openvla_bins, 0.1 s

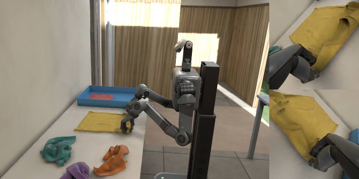R -16 198 1956, 8 94 33, -98 13 -13, 11, tips 17 34 123, 25 61 124, 6 62 125, -14 61 121. L -43 290 1664, 8 96 26, 93 2 -35, 13, tips 17 -31 123, 25 -61 124, 6 -61 124, -14 -61 121. Base. Camera 1605, 3 -95 -30

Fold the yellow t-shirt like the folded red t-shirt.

130 128 128 128 128 128 51 128 128 128 128 128 128 128 128 128 128 129 128 130 128 128 128 129 129 50 128 128 128 128 128 128 128 128 128 128 128 128 128 128 128
